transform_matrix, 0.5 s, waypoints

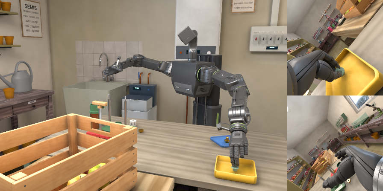R 572 -160 1141, 4 100 -7, 100 -4 0, 75, tips 13 -5 104, 17 83 105, 3 83 105, -11 83 102, -23 82 89. L 494 784 880, 12 27 -95, -79 -55 -26, 4, tips 14 -28 105, 20 -47 106, 5 -43 106, -8 -35 49, -18 -34 44. Base. Camera 1214 1360 1302, -49 -85 -20, -87 49 1
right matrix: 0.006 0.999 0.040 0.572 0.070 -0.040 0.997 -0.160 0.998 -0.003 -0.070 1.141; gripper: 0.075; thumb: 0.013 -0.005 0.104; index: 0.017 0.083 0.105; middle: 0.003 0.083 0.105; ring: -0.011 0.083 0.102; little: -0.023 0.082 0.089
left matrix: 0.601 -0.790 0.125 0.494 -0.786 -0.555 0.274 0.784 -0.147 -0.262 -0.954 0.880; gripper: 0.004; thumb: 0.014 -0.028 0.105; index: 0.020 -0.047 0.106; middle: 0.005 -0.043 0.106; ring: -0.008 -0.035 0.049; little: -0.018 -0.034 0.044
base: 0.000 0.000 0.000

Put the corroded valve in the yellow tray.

right matrix: 0.005 0.999 0.039 0.572 0.068 -0.040 0.997 -0.160 0.998 -0.003 -0.068 1.141; thumb: 0.013 -0.004 0.104; middle: 0.003 0.084 0.106; ring: -0.011 0.084 0.102; little: -0.023 0.083 0.088
left matrix: 0.601 -0.790 0.124 0.494 -0.786 -0.554 0.274 0.782 -0.147 -0.262 -0.954 0.874; gripper: 0.000; thumb: 0.013 -0.035 0.103; index: 0.019 -0.041 0.103; middle: 0.005 -0.041 0.105; little: -0.018 -0.034 0.045
